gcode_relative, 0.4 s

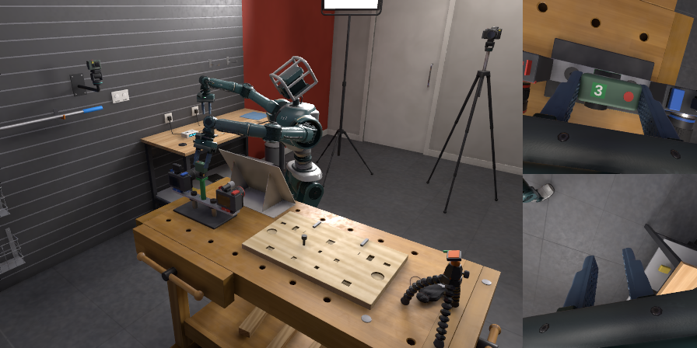R 489 -444 338, 0 0 -100, 94 -35 0, 30. L 628 308 277, 33 24 -91, 61 -79 1, 62. Base. Camera 795 2021 969, -24 -88 -40, -96 27 -1

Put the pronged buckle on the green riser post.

T2 G91 G1 X-1.2 Y0.3 Z10.0 A0.0 B0.0 C0.0 S51.6
